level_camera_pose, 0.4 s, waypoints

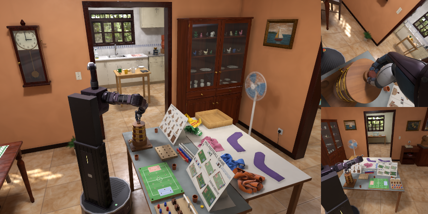R -220 868 1785, 1 100 -6, -57 5 82, 17, tips 13 22 104, 20 51 105, 5 52 105, -8 36 47, -18 35 43. Base. Camera 1127, -1 38 93, 100 2 0
R445717696501600494443505582017t500500500i500500500m500500500r500500500l500500500 B500500500

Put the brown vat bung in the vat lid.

R445717696501600494444505583019t500498500i500502500m500502500
